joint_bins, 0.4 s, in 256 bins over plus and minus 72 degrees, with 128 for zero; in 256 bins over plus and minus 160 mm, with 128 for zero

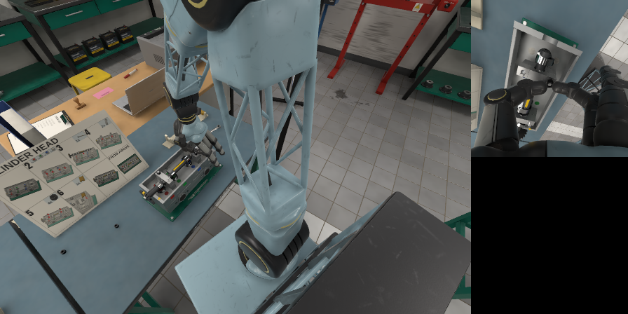R joints -8 9 -12 133 3 38 137, 497 -24 152, 0 0 -100, -80 -59 0, 8, tips 0 -16 158, 30 101 174, 0 15 161, -30 99 175. Torso joints 476. Base. Camera -1 158 780, 48 -37 -79, -61 -79 0

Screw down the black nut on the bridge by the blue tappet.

135 128 136 128 126 128 65 22 128 127 128 128 135 123 128 131 128 128 136 123 128 128 128 128
